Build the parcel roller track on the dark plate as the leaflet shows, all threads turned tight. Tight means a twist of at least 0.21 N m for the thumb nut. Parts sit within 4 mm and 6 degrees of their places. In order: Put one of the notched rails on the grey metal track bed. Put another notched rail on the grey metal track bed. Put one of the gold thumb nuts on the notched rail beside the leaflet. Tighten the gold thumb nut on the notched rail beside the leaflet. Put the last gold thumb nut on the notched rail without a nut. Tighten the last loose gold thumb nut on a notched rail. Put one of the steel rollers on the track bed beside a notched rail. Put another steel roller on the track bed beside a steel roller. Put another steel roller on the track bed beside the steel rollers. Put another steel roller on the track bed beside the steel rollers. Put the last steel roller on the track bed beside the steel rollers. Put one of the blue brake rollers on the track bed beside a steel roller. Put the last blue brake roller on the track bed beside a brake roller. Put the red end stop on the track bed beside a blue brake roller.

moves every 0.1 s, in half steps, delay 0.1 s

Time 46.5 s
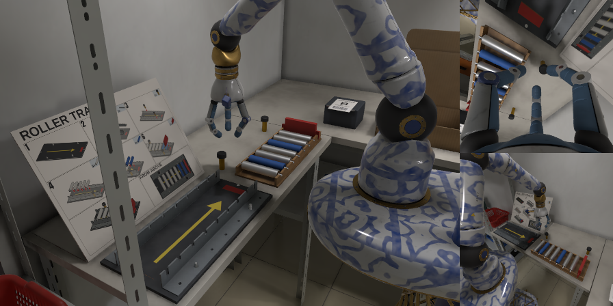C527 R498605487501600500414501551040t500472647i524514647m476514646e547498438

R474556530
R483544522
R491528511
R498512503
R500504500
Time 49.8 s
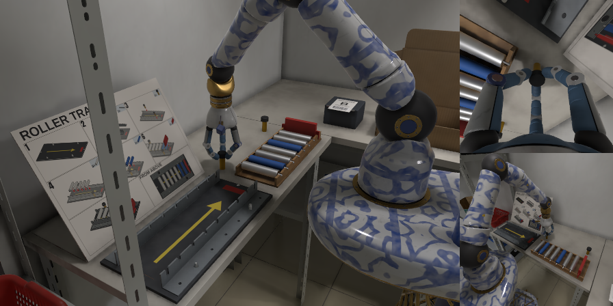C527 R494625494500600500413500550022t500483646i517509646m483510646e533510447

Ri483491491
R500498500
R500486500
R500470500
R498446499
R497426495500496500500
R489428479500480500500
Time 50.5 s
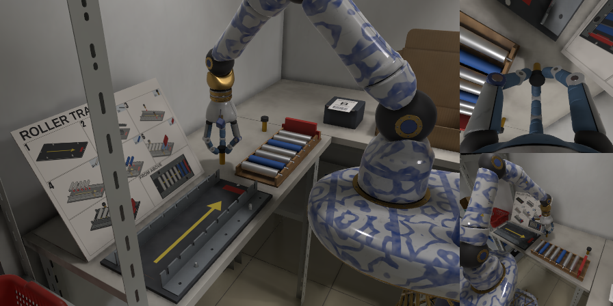C527 R494619494500600500414500550022t500483646i517509646m483510646e536507446

R478444463498462499500
R466466443498440499500
R458486427500426500500
R453496415500416500500
R451498411500412500500
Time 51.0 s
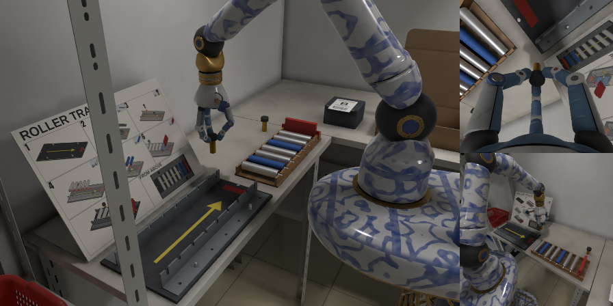C527 R487606482500600500400500509022t500483646i517509646m483510646e542501440

R451500411498410499500i483492492
R450500408498410499500e486506479
R450500408499410502500e483508479
R452500409499410502500
R452500412499410502500
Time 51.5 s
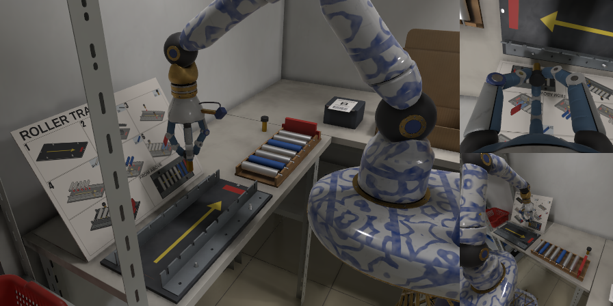C527 R473606457500600500428500431022t500483646i517510646m482510646e539502435

R451500411499412502500
R449500409499410502500
R451500411500410500500
R451500411500410500500
R454500413497414500500
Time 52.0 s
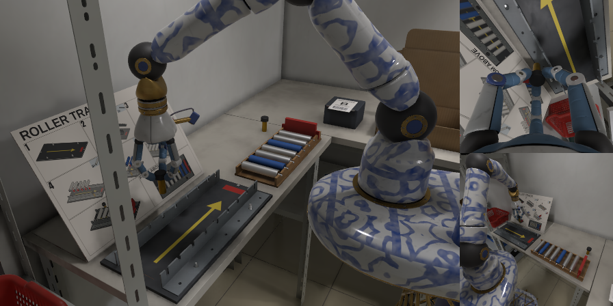C527 R459606433500600500505500400022t500483646i517510646m482510646e531508431

R459504422497422500500
R465514434499434502500
R476534453499454502500i482492491m517493492
R485548473499472502500
R493546489
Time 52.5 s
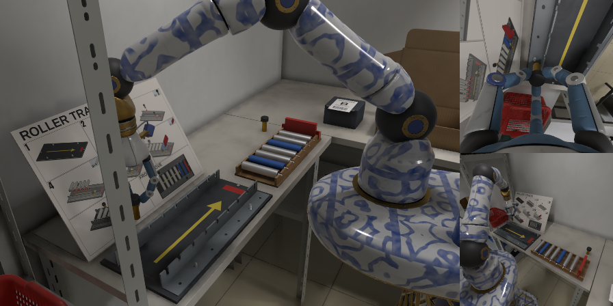C527 R449610414501600500566499425022t500483646i517510646m482510646e522517428

R498534496
R501518498
R502504501500500500500
hold
hold
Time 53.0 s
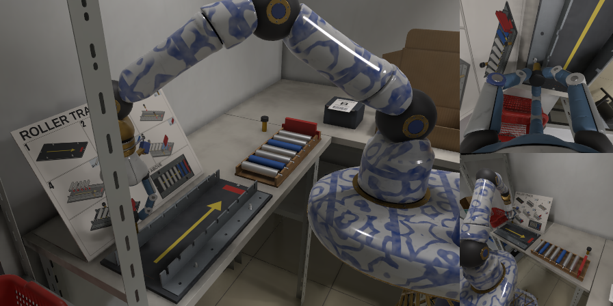C527 R448618412501600500570499429022t500483646i517510646m483510646e519521427

R500500500
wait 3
R501496506499500502500e504496498
R500494510496500502500e505494504
R499494512496500502500
R499496512496500502500
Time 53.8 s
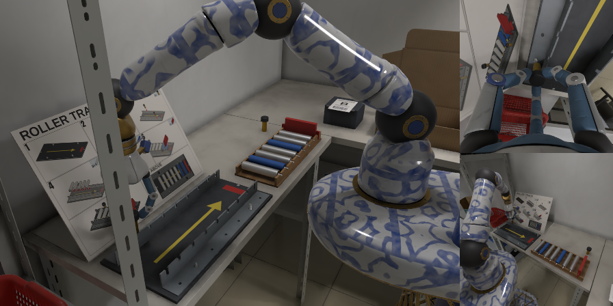C527 R448617413500600498570499429022t500483646i517510646m483510646e520520428

hold
hold
R500498500
hold
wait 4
R500502500
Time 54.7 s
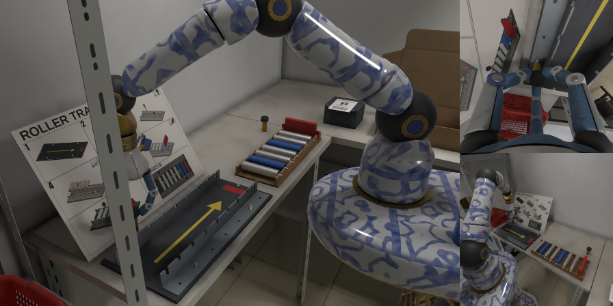C527 R448617414499600497570498429022t500483646i517510646m483510646e520520429

R500504500498500499500
R500508500
R500510500
R500510500
R500510500m518493491
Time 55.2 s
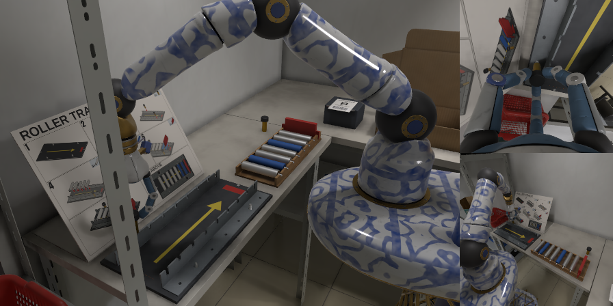C527 R448619414500600496570497429022t500483646i517510646m483510646e519521429

R502510501
R502510501
R500510500
R500508500
R500506500
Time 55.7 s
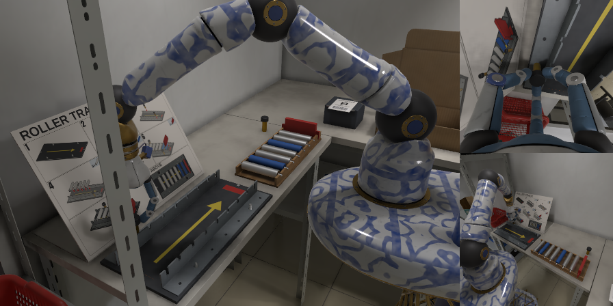C527 R448622414500600496570497429022t500483646i517510646m482511646e519522429

R500498500
hold
R502500501
hold
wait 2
R500500503500544497500
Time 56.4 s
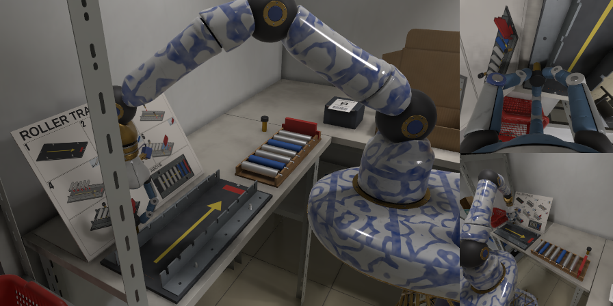C527 R448622414500600496570498429022t500483646i517510646m482511646e518522429

R502500501501586496500
R500500500501602496500
R500500500499604494500
R500500500499604494500
R500500500501604496500t500509496i481493491m517491491
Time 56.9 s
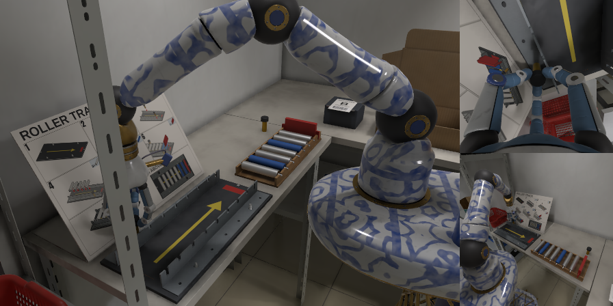C527 R448622414501600496497496400022t500484645i517510647m483512646e519522424

R500500500501604496500
R497500500500602497500
R497500500500604497500
R497500500501604496500e502506466
R497500500501604496500t500510495i479495490m515491492
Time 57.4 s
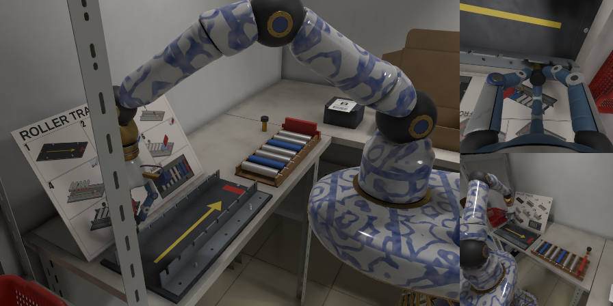C527 R448622414500600496415498447022t500483646i518509647m485511646e519522418

R497500500501604496500
R496500502501604496500
R496500502501604496500
R498500503501604498500
R498500503501602498500
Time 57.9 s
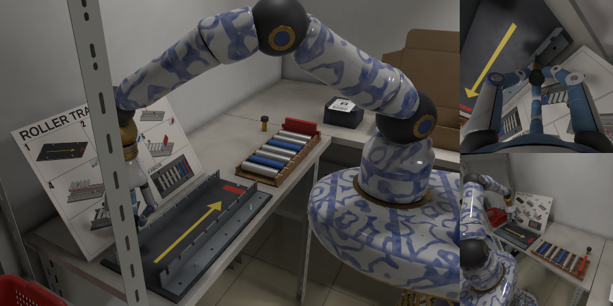C527 R448622414501600496409502541022t500481646i518509647m484509645e520524410

R498500503501602496500
R498500503501604496500
R498500503501604496500e501514470
R498500503500604497500
R498500503500604497500
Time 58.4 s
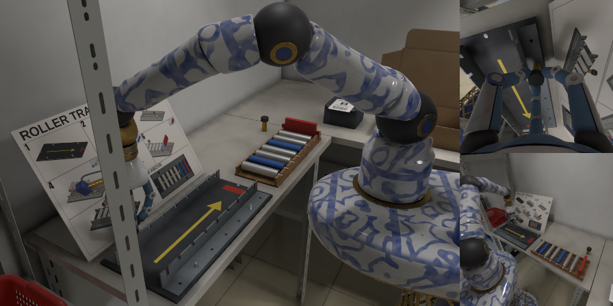C527 R448622414501600496483504599022t500481646i516509646m483509646e520526403

R500500503501602496500
R500500503501602496500
R500500503501604496500t500513494i483494491
R500500503501604496500e501520473
R500500503501594496500t500510496i487495494m513495494
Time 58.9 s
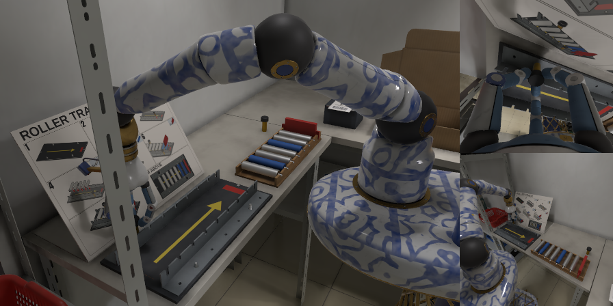C527 R448622414500600496573503569022t500481646i516510646m482509646e520530397

R500500503501556498500t500503499i495498498m505498498
R502500501500508500500t500499500i501500500m500499500
R502500501499454502500t500498500i501500500m499500500
R502500501500414503500t500498500i502501500m499501500
R500500500500396503500t500498500i502501500m499502500
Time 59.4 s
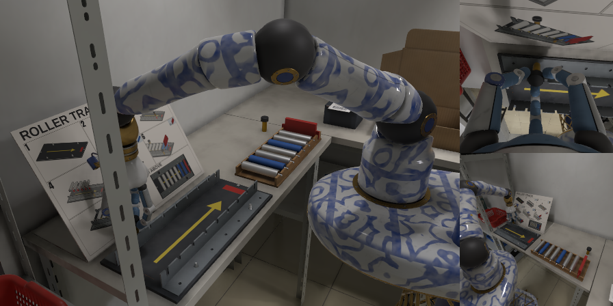C527 R448622414500600496580502560026t500479647i517511646m480509647e520531395

R500500500500394503500t500497500i503502500m498503500
R500500500499394504500t500497499m498501499
R500498500499394504500i503501500
R502498501499394504500t500499500m500501500e500490520
R500500500499396504500
